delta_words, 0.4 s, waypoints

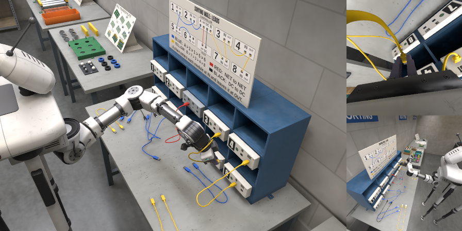R 180 935 875, 46 87 17, -7 -16 99, 14. Base. Camera 1173, 0 62 78, 100 0 0

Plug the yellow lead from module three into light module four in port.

R right 24 up 53 near 37 tipnear 9 ccw 23 tipleft 2 close 13 B500500500
